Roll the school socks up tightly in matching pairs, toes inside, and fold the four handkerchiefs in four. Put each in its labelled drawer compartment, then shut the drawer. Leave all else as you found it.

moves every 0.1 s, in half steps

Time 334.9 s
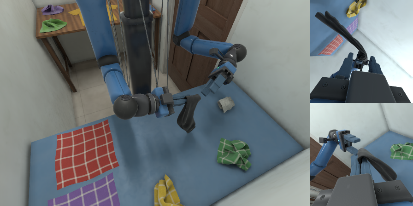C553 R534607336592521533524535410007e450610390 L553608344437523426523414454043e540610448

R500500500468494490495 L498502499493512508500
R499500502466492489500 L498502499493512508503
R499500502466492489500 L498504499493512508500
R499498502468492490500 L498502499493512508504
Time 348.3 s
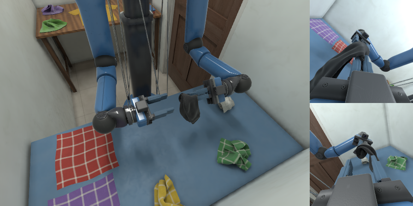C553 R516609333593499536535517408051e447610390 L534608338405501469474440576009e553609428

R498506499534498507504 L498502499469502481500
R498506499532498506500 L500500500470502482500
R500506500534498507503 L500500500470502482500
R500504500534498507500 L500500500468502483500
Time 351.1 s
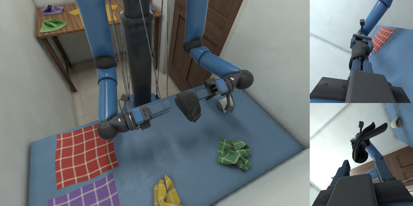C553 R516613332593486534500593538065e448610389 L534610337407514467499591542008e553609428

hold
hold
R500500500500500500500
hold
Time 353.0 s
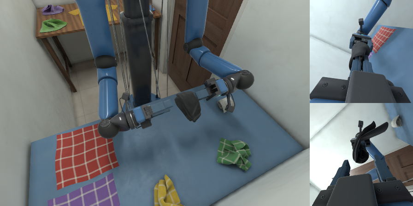C553 R518612333593486534499592539065e448610390 L534610337406514468500591540008e553609427

R519490512
R527492515
R530494511
R532494512
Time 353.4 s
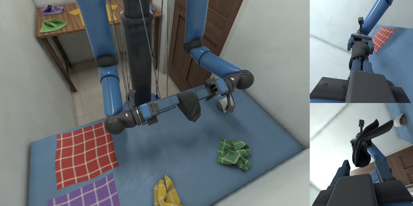C553 R523610335593486533500592540065e448610392 L534610337406514468500591540008e553609427

R534494513500502500496
R534494513
R532494512
R519496507
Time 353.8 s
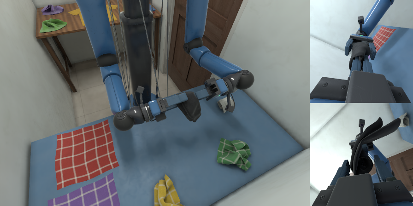C553 R531609338594486532500592540061e449610394 L534610337406514468500591540008e553609427

hold
L498500499498500499500
R500500500500500500483
hold
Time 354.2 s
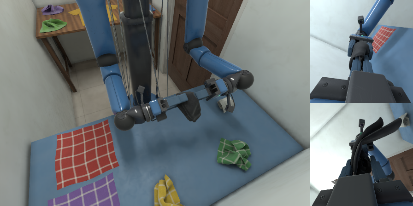C553 R531609338594486532500591540044e449610394 L534610337406514468500592540008e553609427

hold
hold
R500500500500500500490
R500498500500500500490
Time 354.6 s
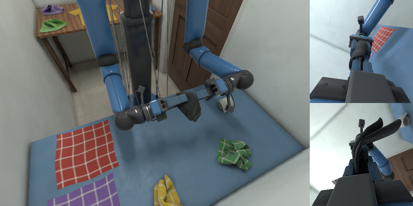C553 R531609338594486532500591540034e449610394 L534610337406514468500592540008e553609427

R499498502500500500490
hold
hold
hold
R500498500500500500490
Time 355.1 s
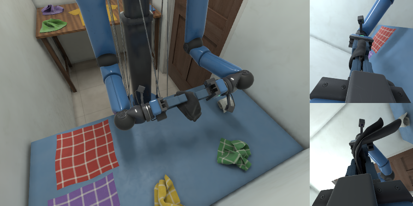C553 R531609338594486532500592540024e449610394 L534610337406514468500592540008e553609427

R500498500500500500490
R500496500500500500492
R500496500500500500492
R500496500500500500494
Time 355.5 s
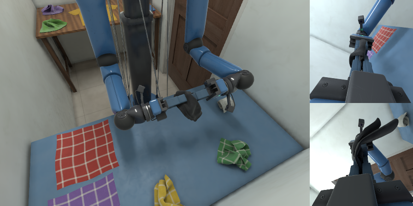C553 R531609338594486532499591540011e448610394 L534610337406514467500592540008e553609427

R500496500501500498494
R500496500501500498495
hold
hold
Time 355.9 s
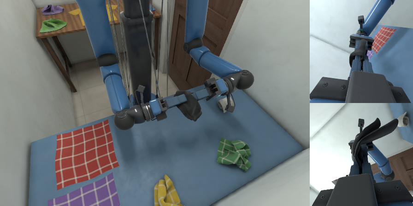C553 R531609338594486532499591541011e449610394 L534610337406514467500592540009e553609427

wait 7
L500500500500500500500
hold
hold
hold
L500500500500500500500
hold
hold
hold
L500500500500500500500
hold
hold
hold
L500500500498500499510
L500500500498500499507
hold
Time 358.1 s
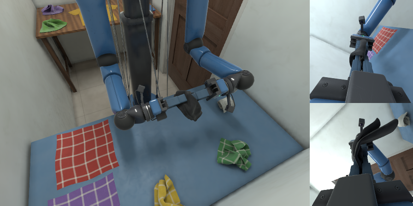C553 R531609338594486532500591541011e449610394 L534610337406513467498592540008e553609427

hold
L500498500500500500497
hold
hold
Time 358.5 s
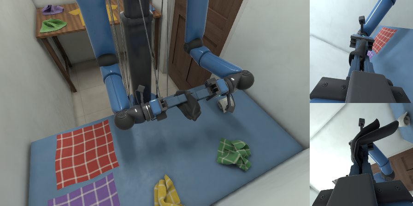C553 R531609338594486532500591541011e449610394 L534610337406513468498592540013e553609427

hold
hold
hold
L500500500500500500503
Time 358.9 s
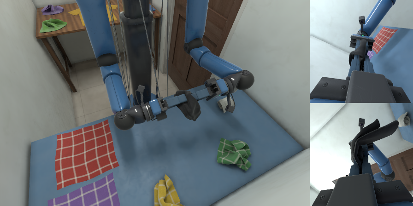C553 R531609338594486532500591541011e449610394 L534609337406513468499592540013e553609427

hold
hold
L507502505501500498500
L513504509500500496500
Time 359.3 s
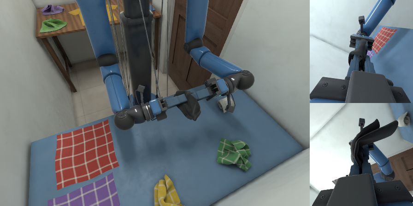C553 R531609338594486532500591541011e449610394 L534610337406513468499592540016e553609427

L524502511
L533498515
R500498500498500499500 L535496514504500501500
R500500500494500498500 L532494512507498503505
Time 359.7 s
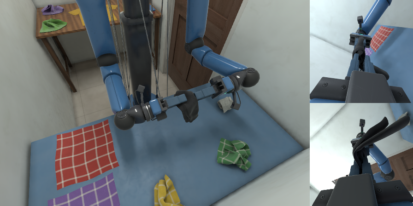C553 R531609338594486532500592540011e449610394 L541610340407514467500591541016e555609427

R500502500489502496500 L525494512519496505500
R499504502484502492500 L518496514529496507508
R500508504482502491500 L513498516533496508500
R501508503482504491500 L509498514535494509503
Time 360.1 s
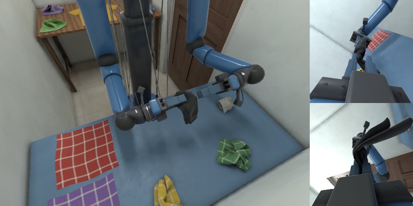C553 R531610338593485533505595530011e449610394 L546609343407516467494581558024e555609428

R501508503481504493500 L506500511533494508500
R501508503481502493500 L503500508533494508504
R501508503482502491500 L504502506534494511500
R501506503484504492500 L503504503532494510504
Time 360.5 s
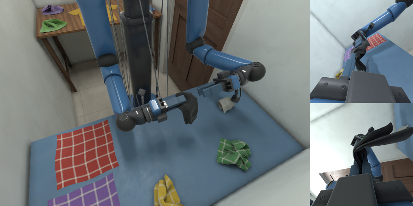C553 R531612339593483533511598517010e449610394 L547609345407518467485563577031e555609428

R501506503484504492500 L503506503532494510500
R499508502482504491500 L503506503532494510504
R499508502481504493500 L501506503532492510500
R501508503483504494500 L501506503532492510504
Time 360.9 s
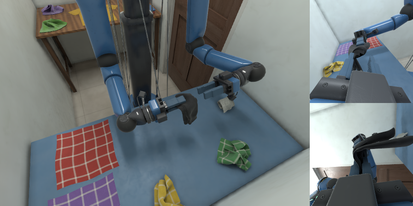C553 R531613339593482532517598504010e449610394 L547611345408519467477540589039e555609429

R501508503484504492500 L501508503534494511500
R501506503482504491500 L501508503535494509503
R501506503482502491500 L501506503533494508500
R501506503484502492500 L503506503532492510504
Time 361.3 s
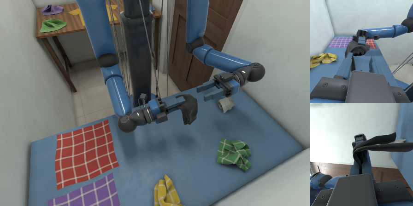C553 R532615340593481532524597491010e449610394 L548612346408521468470514594046e555609429

R499506502484504492500 L503506503532492510500
R499508504481504493500 L501506503532492510504
R500508504481504493500 L499506502532492510500
R501506503484504492500 L501506503532492510504
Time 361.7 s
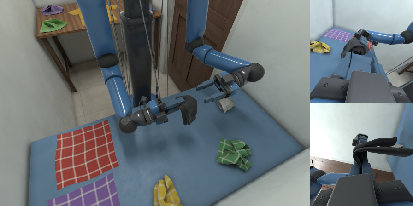C553 R532617340592480532528593478010e449610394 L548614346408522467464487592054e555610429

R501506503484504492500 L501506503532492510500
R501508503482504491500 L501506503532492510504
R501508503482504491500 L501506503533492508500
R501506503483504494500 L501506503533492508503
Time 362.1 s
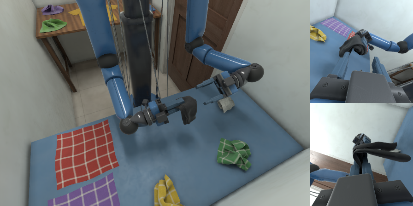C553 R532619341592478532533588465010e449610393 L549615347409524467460461583062e555610430

R501506503483504494500 L501504503532492510500
R501508503482504491500 L501504503532492510504
R501508503482504491500 L501506503532492510500
R501506503484506492500 L501508503532492510500
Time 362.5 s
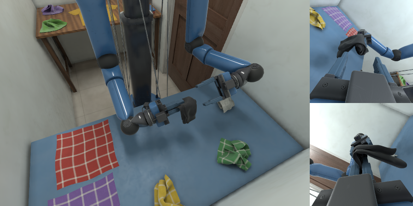C553 R532620341592477532537581455010e449610393 L549616347409525468459441570069e555610430

R499506502483506494500 L501506503532492510500
R499508504483504494500 L501506503531492510500
R501506503481504493500 L501506503530490511500
R501506503481504493500 L499506502532490512500
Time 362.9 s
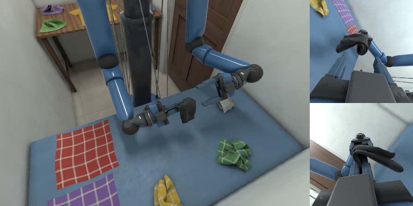C553 R532622342592476532539573444010e449610393 L549618348409526468461423550069e554610430

R501508503483504494500 L499508502532492512500
R501508503483504494500 L501508503532492512503
R501506503483506494500 L501506503532490510500
R501506503483506494500 L501506503532490510500
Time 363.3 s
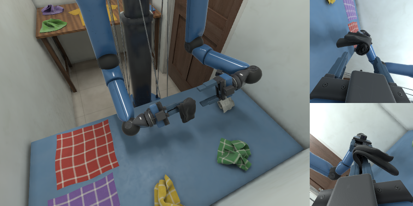C553 R533624342592476532540562433010e450610393 L549620348409526468466409522069e554610431

R501508503481504495500 L500506504532492512500
R499508502481504495500 L500506504532492512500
R499506502483504494500 L501508503532490512500
R501508503483506494500 L501508503532490512500
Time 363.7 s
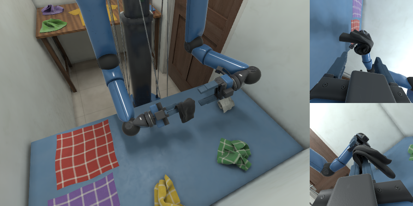C553 R533625343592476532540552425010e450610392 L549621349409526468473404500072e554610431

R501508503481506493500 L501508503532492512500
R500506504483504494500 L501508503532492510500
R501504503485504494500 L501506503529492509500
R501506503485504494500 L501506503524492509500
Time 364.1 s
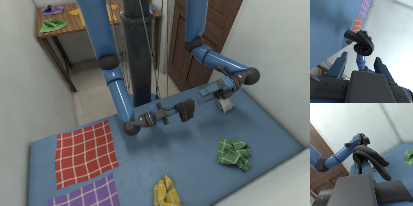C553 R533627343592476532539539417010e450610392 L550623350409526468483406472072e554610431

R499504502487502495500 L499506502521494508500
R500502500493502497500 L499504502515496506500
R500502500496502500500
L500500500
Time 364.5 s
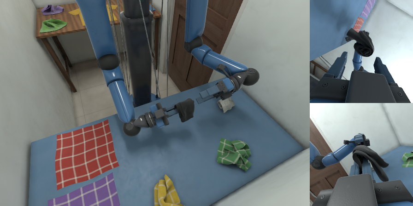C553 R533628344592476532539533414010e450610392 L550624350409525468488409461072e554610431

R500500500498500499500
hold
hold
hold
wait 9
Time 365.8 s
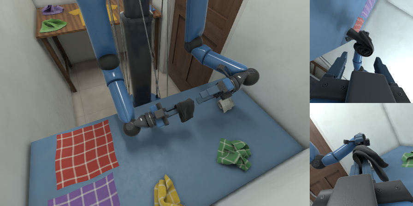C553 R533628344592476532539533414010e450610392 L550624350409525468488409461072e554610431

L500498500498502495500
R499502502 L500498500495504492500
R501504503499500502500 L499500502490504488500
R501506503499500504500 L499500502485506483500
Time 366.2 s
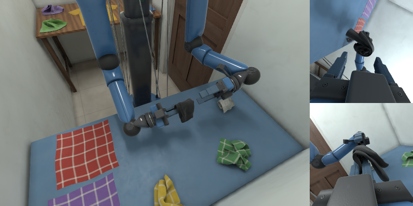C553 R533629344592477532539533414010e450610392 L550624350410530469482408465072e554610431

R500506504497500503500 L499498502484508479500
R500508504497500503500 L501498503483508476500
R501508503499500504500 L499500502483508478500
R501508503499502504500 L499500502483510478500
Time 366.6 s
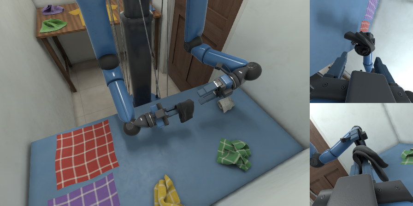C553 R534630344592480533538533414010e450610392 L550624350414540469465409479072e553610432

R501508503497502503500 L500498500481510476500
R499506504497500503500 L500498500481508476500
R499506502499500504500 L500500500481508478500
R501506503499500504500 L500500500483508478497
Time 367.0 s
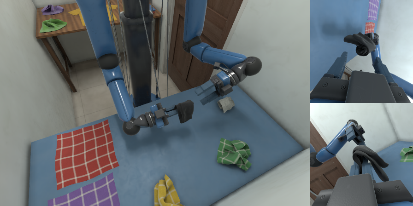C553 R534632345593483532536534413010e449610393 L550624350420551469448415495072e552610433

R501506503 L499502502485510477500
R501506503499500504500 L499502502485514477500
R501504503 L499502502487516478500
R501504503497500503500 L497502501490516477500
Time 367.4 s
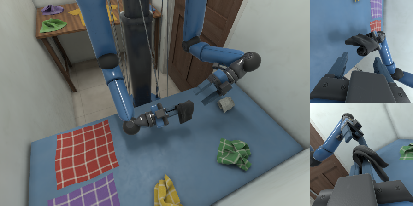C553 R534633346593485533536534413010e449610393 L550624350426561470434425510069e551610433

R501506503 L496500500490516477500
R501504503497502501500 L497500501490516477500
R502504501499502504500 L497502501490516477500
R499504502499500504500 L496502500490518477500
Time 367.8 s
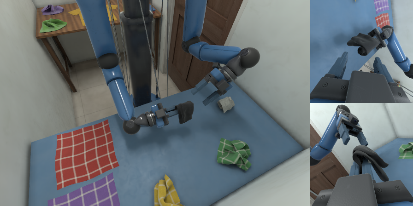C553 R534635346594488532534534413010e449610394 L549625351435571473424440525069e551610432

R499506502 L496502500490518477500
R501506503497500501500 L496500500489516479500
R501504503497500503500 L494500500487516478500
R501504503499500504500 L494502500488516476500
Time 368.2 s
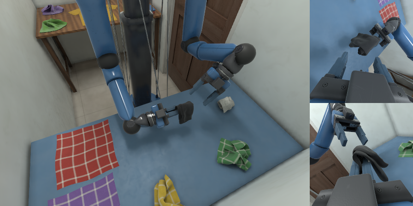C553 R534636346594490533534534412010e449610394 L548625351444579474419457540069e550610433

R501504503499500504500 L494502500490516477500
R501504503 L494500498490516477500
R499504502497502503500 L494500498490518477500
R500504500 L494502498489518479500
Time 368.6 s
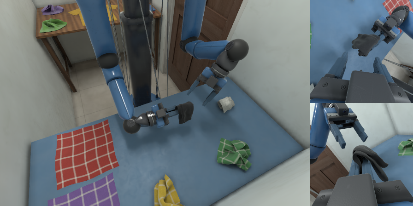C553 R535637347594492533534534412010e449610395 L547626350455585474419473552069e549610433

R502504501499500502500 L494502498489516479500
R501504503499500504500 L494500500490516477500
R501504503 L494500500493518478500
R501502503497500501500 L494502500498520478500
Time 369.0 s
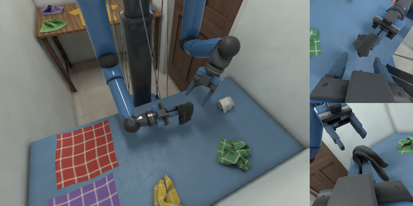C553 R535638347594495533532534412010e449610395 L545626350468591472425493566069e548610435

R501502503497500501500 L494502500498520478500
R499504502 L494502500500520478500
R501504503499500502500 L494504500500520478500
R501504503499500504500 L492504499500522477500
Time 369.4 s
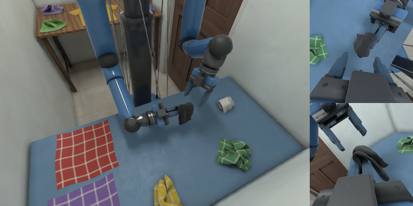C553 R535639348594496533532534412010e449610395 L544627350480595476436506577069e547610433

L492504499500522477500
R501502503 L492504499500520478500
R502504501497502501500 L492504499500520478500
R502504501 L490504498500520478500
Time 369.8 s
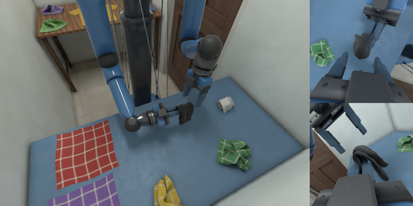C553 R535639348594497533532534412010e449610396 L542628350491597478449515585069e546610432

R501502503499500504500 L490504498502518479500
R501502503 L492504499501516481500
L494502498501514487500
R500500500 L496502499499510491500
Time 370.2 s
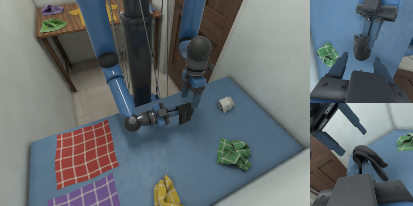C553 R535640348594499533531534411010e448610396 L540629349504598479466521591069e545610431

hold
L499500502501502498500
hold
hold
